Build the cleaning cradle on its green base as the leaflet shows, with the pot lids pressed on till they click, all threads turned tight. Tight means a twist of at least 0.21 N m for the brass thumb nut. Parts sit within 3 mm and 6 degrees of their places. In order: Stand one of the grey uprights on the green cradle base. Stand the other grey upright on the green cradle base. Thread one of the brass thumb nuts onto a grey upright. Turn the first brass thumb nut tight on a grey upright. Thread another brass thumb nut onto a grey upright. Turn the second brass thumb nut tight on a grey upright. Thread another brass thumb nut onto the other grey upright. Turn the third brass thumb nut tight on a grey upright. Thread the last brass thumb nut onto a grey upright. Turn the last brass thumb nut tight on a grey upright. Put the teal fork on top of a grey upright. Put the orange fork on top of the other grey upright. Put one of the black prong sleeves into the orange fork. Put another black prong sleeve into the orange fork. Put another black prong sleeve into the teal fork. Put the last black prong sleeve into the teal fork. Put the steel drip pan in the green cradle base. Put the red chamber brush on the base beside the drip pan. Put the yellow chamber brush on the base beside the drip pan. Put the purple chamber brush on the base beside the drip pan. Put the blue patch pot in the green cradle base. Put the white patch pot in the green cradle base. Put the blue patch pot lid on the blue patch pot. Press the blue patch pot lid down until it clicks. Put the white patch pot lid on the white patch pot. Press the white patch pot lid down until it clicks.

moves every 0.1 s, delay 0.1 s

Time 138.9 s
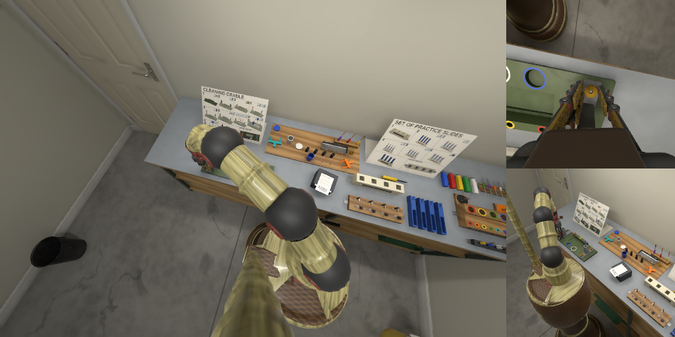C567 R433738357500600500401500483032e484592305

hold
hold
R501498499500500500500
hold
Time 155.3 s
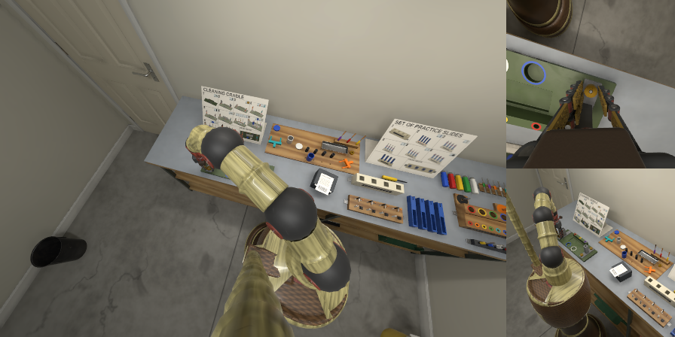C567 R433739357500600500401500483032e484593305

hold
hold
hold
hold
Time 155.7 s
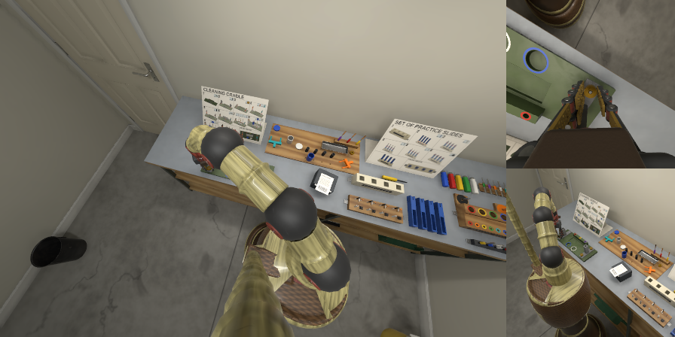C567 R433739357500600500405500470026e484593305

hold
hold
hold
R502498499500524500500
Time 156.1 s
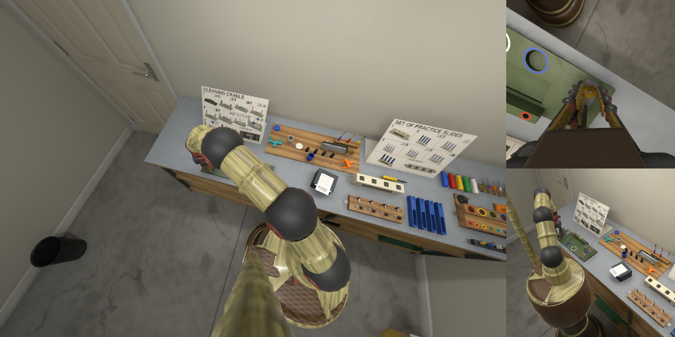C567 R433739357500600500405500470025e484593305

R502498499500548500500
R502498499500560500500
R502498499500561500500
R502498499500562500500
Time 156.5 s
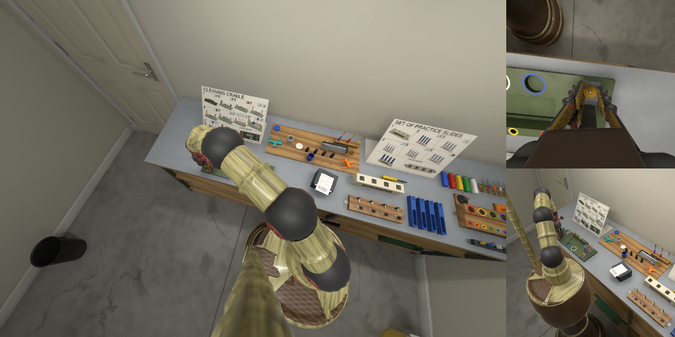C567 R433739357500600500405500531025e484593305

R502498499500562500500
R502498499500562500500
R502498499500562500500
R502498499500562500500
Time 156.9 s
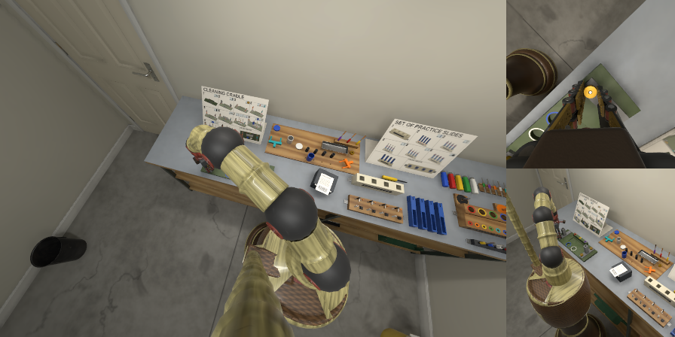C567 R433739357500600500452500588025e484593305

R502498499500561500500
R502498499500561500500
R502498499500562500500
R502498499500562500500
